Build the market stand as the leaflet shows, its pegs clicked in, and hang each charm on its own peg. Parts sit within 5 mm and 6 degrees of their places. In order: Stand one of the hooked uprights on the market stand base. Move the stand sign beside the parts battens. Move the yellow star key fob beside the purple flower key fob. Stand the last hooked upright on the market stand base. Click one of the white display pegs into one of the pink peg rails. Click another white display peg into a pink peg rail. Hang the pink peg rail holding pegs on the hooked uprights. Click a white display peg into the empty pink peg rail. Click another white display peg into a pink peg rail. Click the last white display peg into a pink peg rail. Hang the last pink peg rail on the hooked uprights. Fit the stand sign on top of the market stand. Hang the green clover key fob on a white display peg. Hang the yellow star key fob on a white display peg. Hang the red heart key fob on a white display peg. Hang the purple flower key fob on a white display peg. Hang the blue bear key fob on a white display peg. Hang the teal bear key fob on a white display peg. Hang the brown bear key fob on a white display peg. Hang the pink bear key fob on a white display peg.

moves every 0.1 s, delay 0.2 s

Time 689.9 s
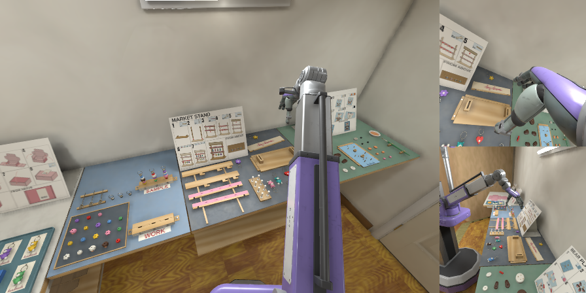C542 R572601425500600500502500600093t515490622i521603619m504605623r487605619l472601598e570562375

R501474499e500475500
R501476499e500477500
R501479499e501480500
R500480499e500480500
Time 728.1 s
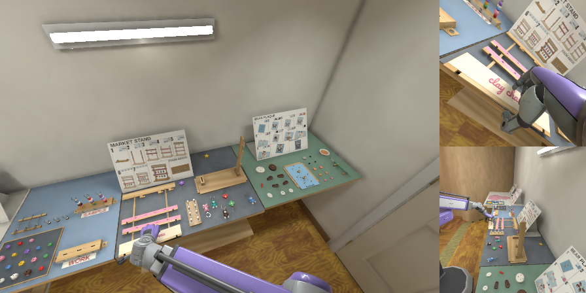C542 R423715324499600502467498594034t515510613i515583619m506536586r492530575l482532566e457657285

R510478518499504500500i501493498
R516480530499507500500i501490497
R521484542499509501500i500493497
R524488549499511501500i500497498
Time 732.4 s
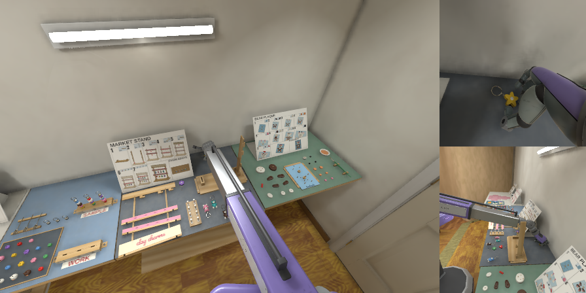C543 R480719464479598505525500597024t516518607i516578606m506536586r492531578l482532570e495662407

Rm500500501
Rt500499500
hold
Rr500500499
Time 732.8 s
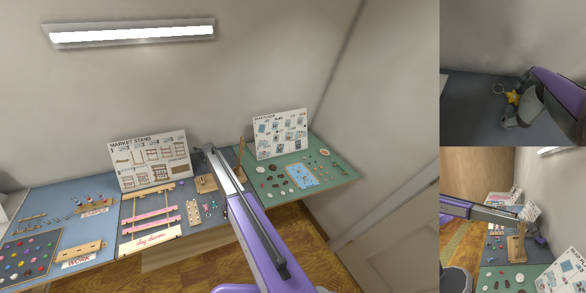C543 R480721464479598505525500597021t517520605i517576605m506536587r492531579l482532570e495664407

Rt500503499i500497500
Rt500504498i500495500
hold
Rt500505499i500496500
Rt501505500i501496501
R500502498500499500500
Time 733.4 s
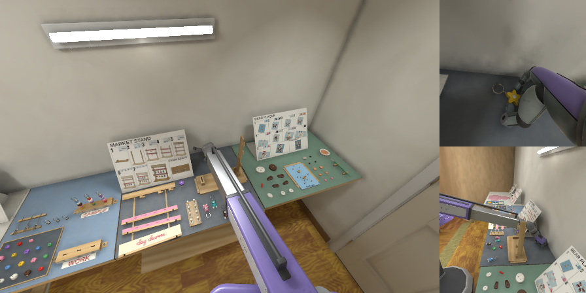C543 R480721465479598505525500597017t517523604i517573604m506536587r492531578l482532570e495664407

Ri500496501
R500502498500500500500t500499500i500499500m500500499
Rt500500499i500497499m500499496r500499496l501500497
Rm500498496l502499496
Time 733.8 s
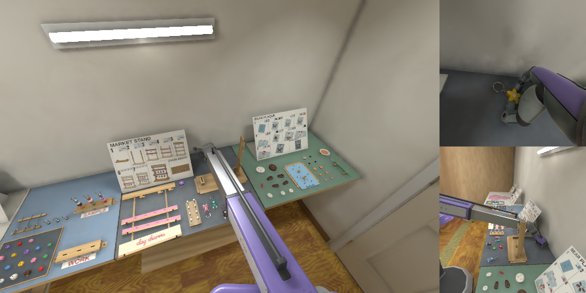C543 R480721465479598506524500597012t518527604i517571605m506536587r492531578l482532570e495665407

R500501498t500502499i500496499m500498496r500499496
R501498498i500497500m500498496r500499496l501499496
R501493494m501498496r500499496
R503485488t500502500m500499496r500499496l501500497
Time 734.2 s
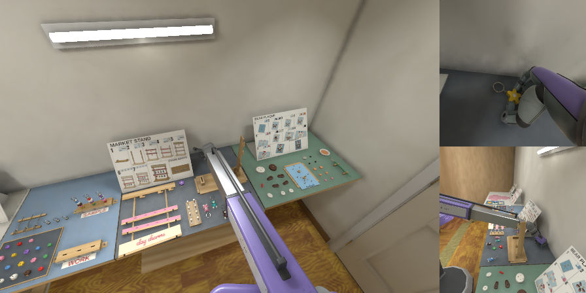C543 R480721464480598506524499597011t517526603i517570604m506534583r492530575l483531567e495665407

R503478477r500500496
R503473465501501501500m500501498
R501471454501501502500m500501500l500500501
R497471447501500502500r500500499
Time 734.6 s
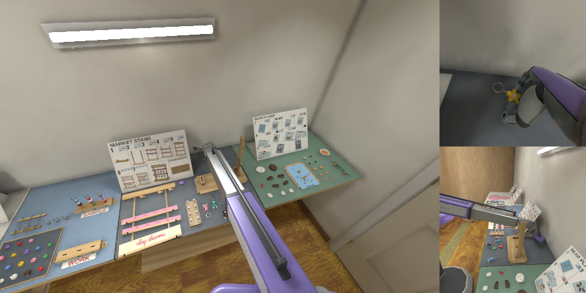C543 R481716460480598506524500597011t517526604i517570605m506533578r492529571l483531563e496660402

R492475444501499503500
R488480443501498503500
R484486445500497503500t500503499
R480491447500497502500i501497499m500500499
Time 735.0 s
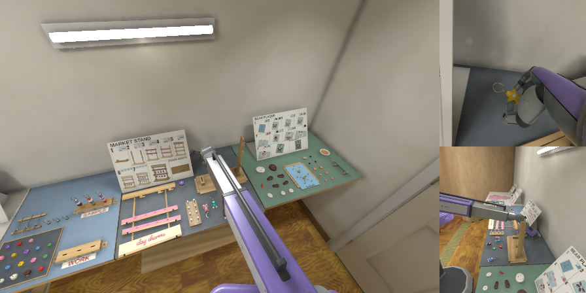C543 R480705441477597508525498597011t517526604i517570605m507534578r492530570l483531563e496651382

R476498447500496502500t500504499r500500498l501500500
R474504447499494502500m500500498l501500499
R472509447499493501500t500503499i500497499r499500497
R470514446498492500500
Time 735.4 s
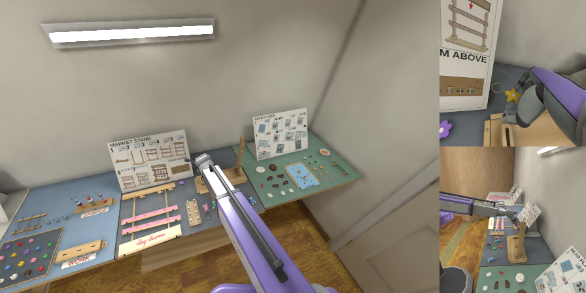C543 R472701421474596508521498598010t517526604i518570605m507534577r492530570l483531563e493648362

R469520447499491498500
R471524449499489497500r500500499
R474526453499489496500
R478528458498490496500
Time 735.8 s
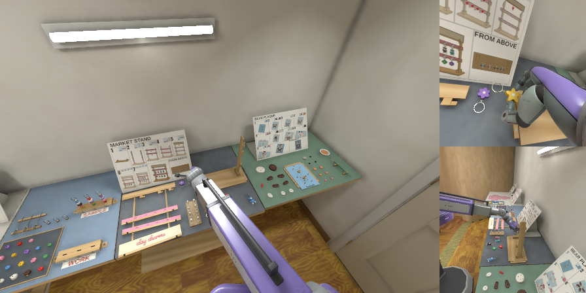C543 R460706400473596504511499599010t517527604i517569605m507534576r492530568l482530561e487652345

R483526468499492497500
R490522479499495498500
R495517488499497499500
R499511495
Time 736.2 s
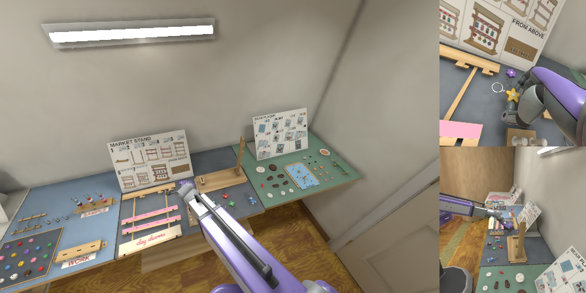C543 R451716384478598500498499600010t517526604i517569605m507534576r492530568l483530561e481659334

R500506498t500502499m500500501l501501501
Rr499500500l501501502
Rm500500502r500500501
Ri500498500
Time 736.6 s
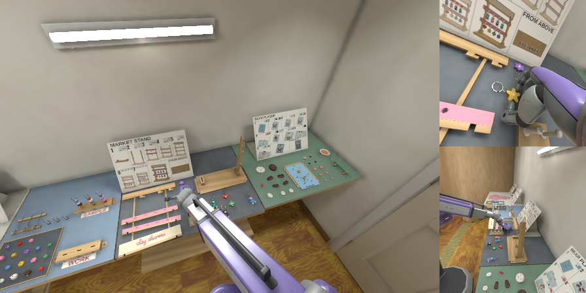C543 R450721381479598499496500600010t517526604i517569605m507534576r492530568l483531561e480663332

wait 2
Rt500501500i500499500
Rt500500499i500500499l500500499
Rt500499500i500501500l500500499
Rl500500501
Rt500498501i500502501l500500501
hold
Rt499495501i499506500
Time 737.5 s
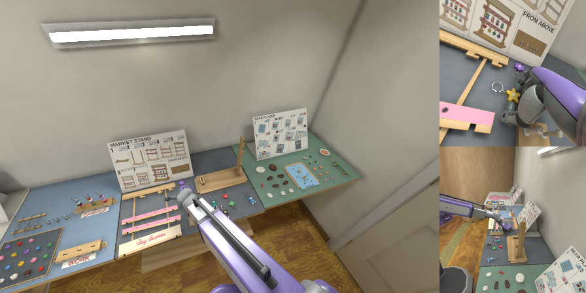C543 R450721381479598499496500600011t517526603i518570604m507533578r492530570l482531562e480663332

Rt499494501i499507500
Ri499507501
Rt499495501i499502500
Ri500498500
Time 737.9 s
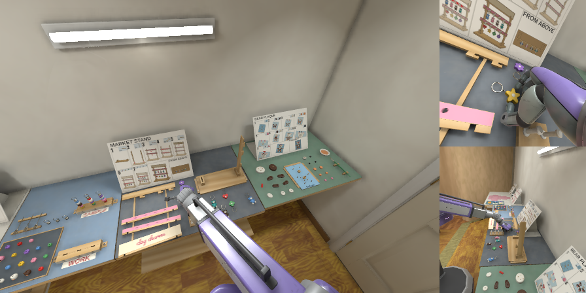C543 R450721382479598499496500600017t517523604i517576604m507534578r492530570l482531563e480663332

Rt499496501
R501499499
R501495499
R501488499t499497500
R501479499501500500500t500500499m500501503r500501503l500501502
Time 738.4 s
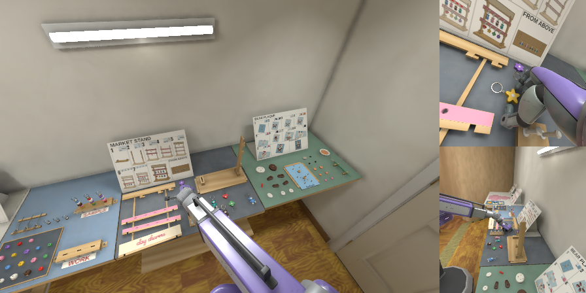C543 R450721382479598498496501600020t516519606i517575604m507534578r492530570l482531563e480662332

R500477499t501502499m500502506r500500504l501500505
R500481499i500501501m500502507r499500505l500501505
R500489499r499500504l500500504
R501495499m500501503r499501503
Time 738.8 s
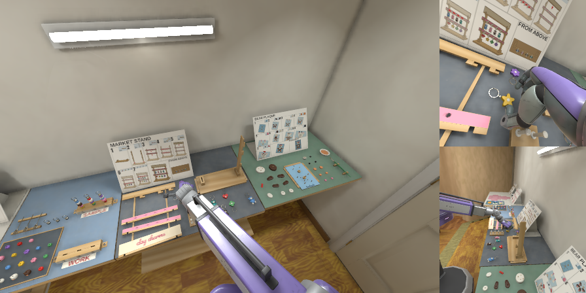C543 R450713382479598499496500600020t516520605i517575604m507535582r492530573l482531566e480657332

Rr500501502l500501502
Rm500501501l500501502
R500500498l500501502
hold
Rt500498503i500503505m499502505
Rt501491510i501512512m498512519
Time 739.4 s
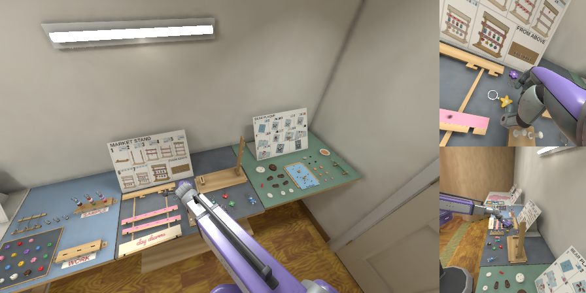C543 R450711381479598499496500600021t517521605i517576605m507536586r491531578l482532570e480655331

Rt501480515i502522513m498536533
Rt498475513i504523508m500556530
Rt498479507i505512503m501549517
Ri505505500m502531503
